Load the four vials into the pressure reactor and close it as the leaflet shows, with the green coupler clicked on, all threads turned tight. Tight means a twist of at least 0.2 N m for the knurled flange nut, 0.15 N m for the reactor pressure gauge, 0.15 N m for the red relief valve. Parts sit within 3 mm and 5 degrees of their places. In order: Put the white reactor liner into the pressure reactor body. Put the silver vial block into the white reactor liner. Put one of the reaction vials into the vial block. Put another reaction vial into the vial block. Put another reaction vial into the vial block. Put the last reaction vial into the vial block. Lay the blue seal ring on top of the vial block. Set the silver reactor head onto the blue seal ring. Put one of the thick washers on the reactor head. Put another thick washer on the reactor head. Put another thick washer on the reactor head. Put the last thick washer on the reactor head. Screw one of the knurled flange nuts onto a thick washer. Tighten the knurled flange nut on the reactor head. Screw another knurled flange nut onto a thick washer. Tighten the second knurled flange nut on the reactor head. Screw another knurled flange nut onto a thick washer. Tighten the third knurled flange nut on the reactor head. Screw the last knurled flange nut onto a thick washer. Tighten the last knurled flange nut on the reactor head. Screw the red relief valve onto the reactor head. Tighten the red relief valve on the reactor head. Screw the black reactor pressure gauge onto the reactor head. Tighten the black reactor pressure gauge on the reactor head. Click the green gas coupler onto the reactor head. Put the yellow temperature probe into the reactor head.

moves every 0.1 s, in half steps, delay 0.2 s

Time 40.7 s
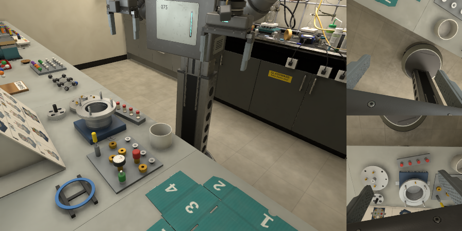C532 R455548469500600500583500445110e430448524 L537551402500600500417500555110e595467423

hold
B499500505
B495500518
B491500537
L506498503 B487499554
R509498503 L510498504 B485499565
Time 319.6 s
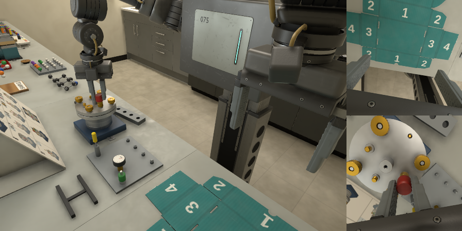C532 R438591422500600500600500500024e419498475 L538550314500600500435500576110e600467319

hold
hold
R501500501500472500500e503492500
R500500503500426500500
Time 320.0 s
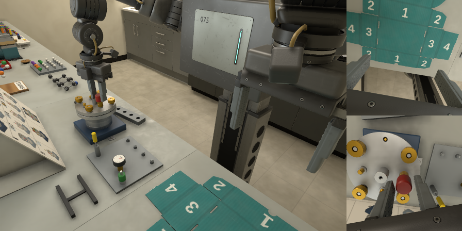C532 R438591422500600500589500454031e418499475 L538550314500600500435500576110e600467319

R500500503500386500500
R500500500500372500500e503490500
R500500500500372500500
R501498499500370500500
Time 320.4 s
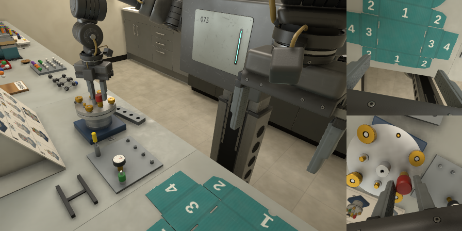C532 R438591422500600500600500496031e419498475 L538550314500600500435500576110e600467319

R500500500500370500500e503494497
R500500500500370500500
R500500500499370501500
R500500500499370501500e503492500
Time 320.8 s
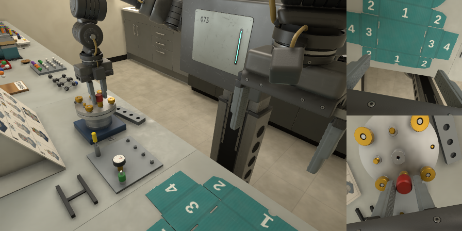C532 R438591422500600500557500582031e420496474 L538550314500600500435500576110e600467319

R500500500500370500500
R500498500500370500500
R500500500500370500500e503492500
R499500501500370500500
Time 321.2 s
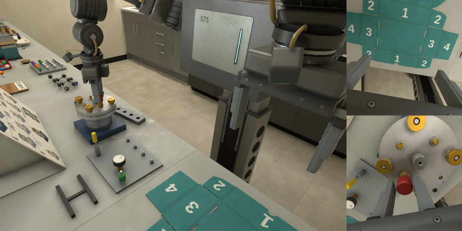C532 R438591422500600500471500596031e420495474 L538550314500600500435500576110e600467319

R501500501500370500500
R501500501500370500500e503492500
R500500500500370500500
R500498500500370500500
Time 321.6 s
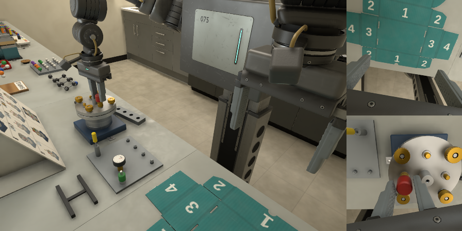C532 R438591422500600500408500538031e421494474 L538551314500600500435500576110e600467319

R501498499499370499500e504492501
R500500500499370499500
R500500500500370500500
R500500500500372500500e504492496
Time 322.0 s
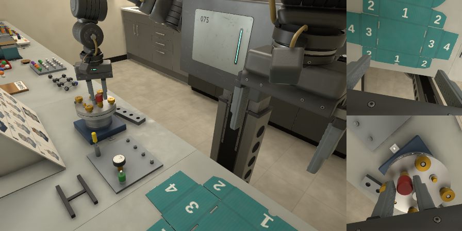C532 R438591422500600500408500462031e421493474 L538551314500600500435500576110e600467319

R500500500500398500500
R500500500500446500500
R500500500500482500500
hold
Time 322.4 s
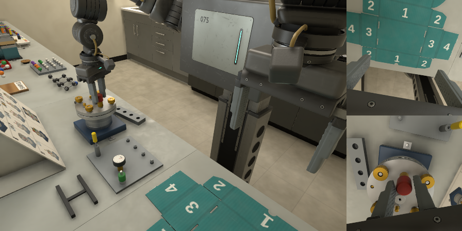C532 R438591422500600500472500404031e422491473 L538550314500600500435500576110e600467319

hold
R500500500500502500469
hold
hold
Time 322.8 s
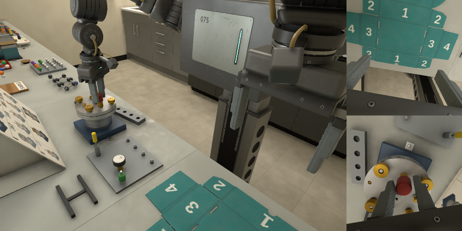C532 R438591422500600500475500403031e422491473 L538550314500600500435500576110e600467319

hold
R500498500499508501500
R500500500499550501500
R500500500500596500500
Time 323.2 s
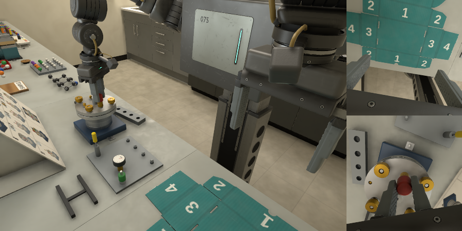C532 R438591422500600500473500404024e422491473 L538550314500600500435500576110e600467319

R500500500500622500500e499504501
R500500500500628500500
R500500500500630500500
R500500500500630500500e497508500
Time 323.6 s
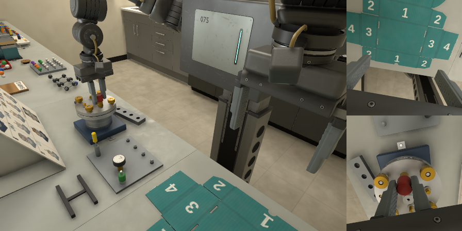C532 R438591422500600500421500438024e421492474 L538550314500600500435500576110e600467319

R500500500500630500500
R500500500500630500500
R500500500500630500500e499502501
R501500501500630500500
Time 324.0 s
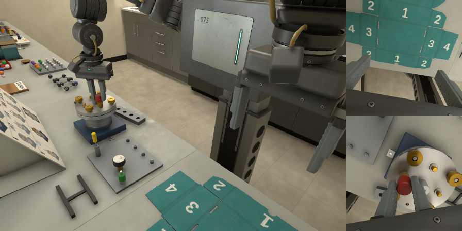C532 R438591422500600500406500533024e420494474 L538550314500600500435500576110e600467319

R503500500500630500500
R503500500501630499500
R503500500501630499500e499504499
R503500500500630500500
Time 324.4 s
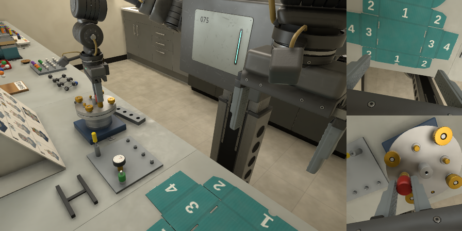C532 R438591422500600500467500594024e420496475 L538551314500600500435500576110e600467319

R503500500501630499500
R501500499500630497500e497510500
R501498499499630499500
R501498499500630500500
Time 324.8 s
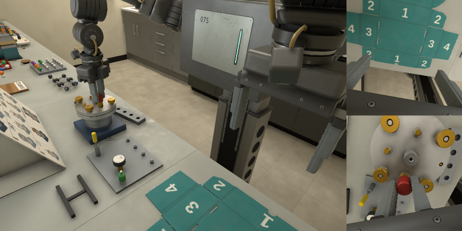C532 R438591422500600500544500590024e420496475 L538551314500600500435500576110e600467319

R501498499499632499500e499506501
R501500499500630500500
R500500500500612500500
R501500501500586500500
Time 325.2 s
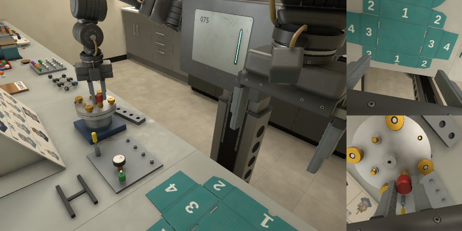C532 R438591422500600500597500523025e419498475 L538551314500600500435500576110e600467319

R501500501500560500500
R501500501500536500500e501498499
R501500501501518499500
hold
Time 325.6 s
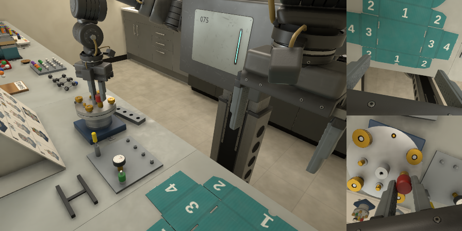C532 R438591422499600500596501471024e418499475 L538550314500600500435500576110e600467319

hold
hold
R501500501500504500510
R501500501500502500507
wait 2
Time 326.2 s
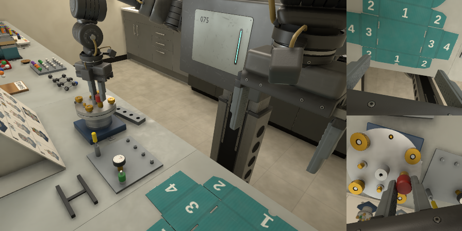C532 R438591422500600500594500467023e419498475 L538551314500600500435500576110e600467319

hold
hold
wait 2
R500482500
R501462499
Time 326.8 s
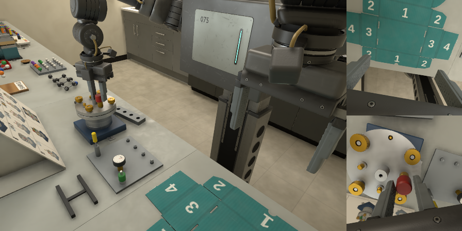C532 R438591422500600500594500467030e419498475 L538550314500600500435500576110e600467319

R501442496500496500500
R507438490500486500516
R516464471500460500500
R527502451500430500500e515488446
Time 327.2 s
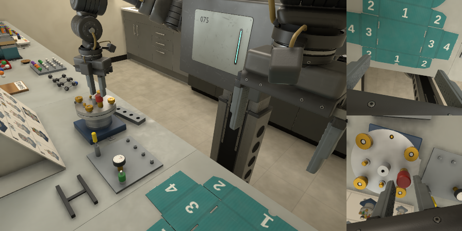C532 R438585422500600500595500467030e420495476 L538550314500600500435500576110e600467319

R534534431500406500500e514506417
R538546421500394500500e517516406
R541550418500388500500e521522402
R542552419500384500500e526524401
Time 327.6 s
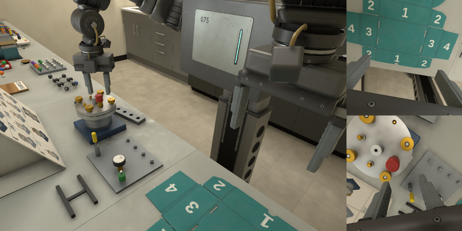C532 R443584411500600500598500518046e424493462 L538550314500600500435500576110e600467319

R543548422499386499500e532524407
R542550419499384499500e536526408
R540550419497386500500e544522412
R541550418497386500500
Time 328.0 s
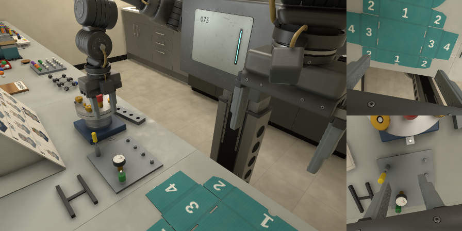C532 R451593397500600501564499577046e428496447 L538550314500600500435500576110e600467319

R541550421497388500500
R540548428499396501500
R528546447499422501500
R515538470499454501500
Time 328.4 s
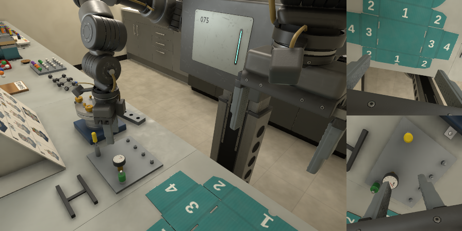C532 R460604379500600500482500598046e440503425 L538551314500600500435500576110e600467319

R504522490
R500508500499496499500
hold
R500498500500500500500
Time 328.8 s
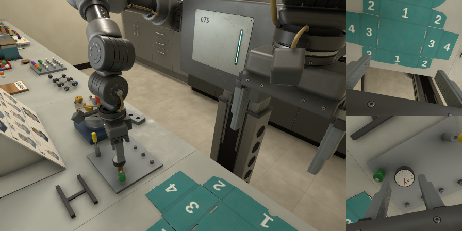C532 R463611373500600500455499589046e444506421 L538551314500600500435500576110e600467319

hold
hold
R501514501
R500530503
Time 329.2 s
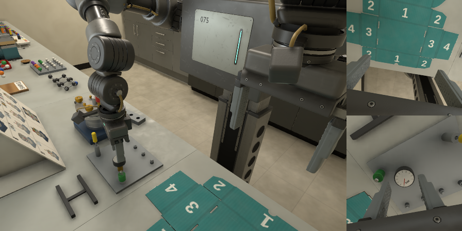C532 R463611373500600500455500589046e444507421 L538550314500600500435500576110e600467319

R500538503
R500534500e503520491
R500522500
R500508500
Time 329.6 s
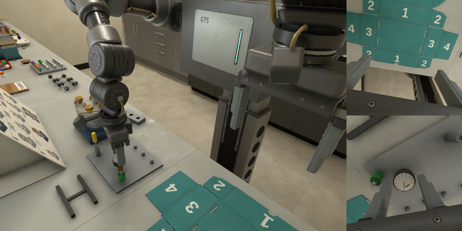C532 R463615373500600500455500589046e443510420 L538550314500600500435500576110e600467319

hold
R499500501500500500460
R499500501500500500460
R500500500500500500460
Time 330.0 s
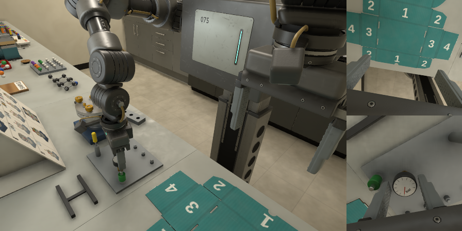C532 R463618373500600500455500589046e444512419 L538550314500600500435500576110e600467319

hold
hold
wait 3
R500484500
R497464503500496500500
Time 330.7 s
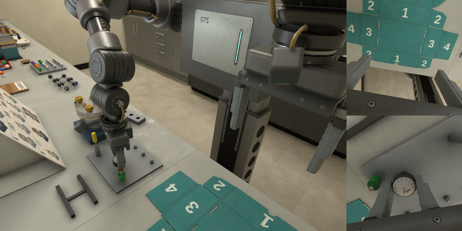C532 R463618373500600500455500589036e444512419 L538550314500600500435500576110e600467319

R489432512500482500500
R481412526500462500500
R468402544500436500500
R455412560500414500500e485410568
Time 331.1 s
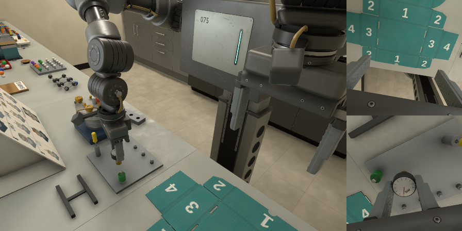C532 R462609374500600500448500585036e443507421 L538551314500600500435500576110e600467319

R446422567500400500500e476424581
R443432570501394499500e470442585
R442440571501390499500e465462590
R440442573500386500500e469466592
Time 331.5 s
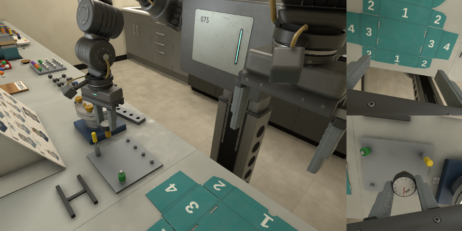C532 R451591388500600500405500532036e438487439 L538551314500600500435500576110e600467319

R443446573500386500500e468478593
R442446574501388501500e475474591
R442450574501388501500e475486589
R440456573500388500500e478490589
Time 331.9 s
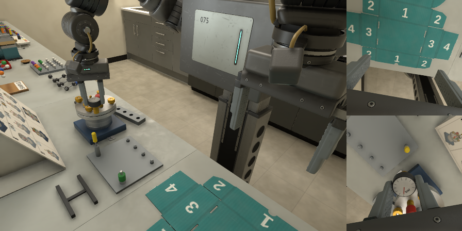C532 R440579402500600500410500457036e432481458 L538550314500600500435500576110e600467319

R442474571500388500500e475508583
R444494568500392500500e478514573
R454530558501410501500e469540553
R466558542501432501500
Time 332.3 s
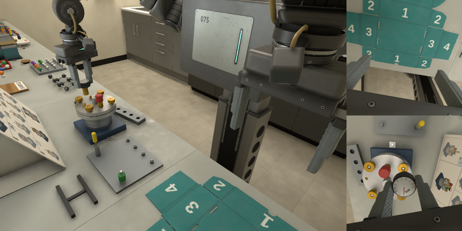C532 R428574417500600499465500406036e427482475 L538551314500600500435500576110e600467319

R481566523501460501500
R492550509500482500500
R499526501
hold
